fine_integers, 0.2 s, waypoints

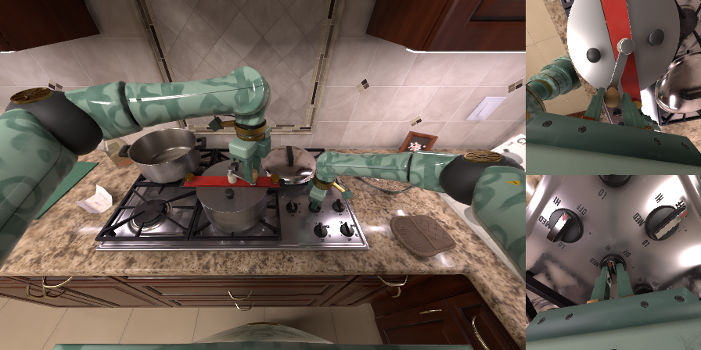R 513 -201 35, 0 1 -100, -86 51 0, 13. L 456 29 262, -1 0 -100, 88 -48 -1, 31. Base. Head 0 45. Camera 111 1 596, 71 0 -71, 0 -100 0
51258,-20140,3518,-15501,27290,73,1279,45552,2880,26197,-26964,-15986,37,3112,0,0,0,13,7845

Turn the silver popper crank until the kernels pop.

51415,-20423,3569,-15481,27327,43,0,49203,1884,26148,-22426,-21970,-50,3107,-5,4,-4,15,7845
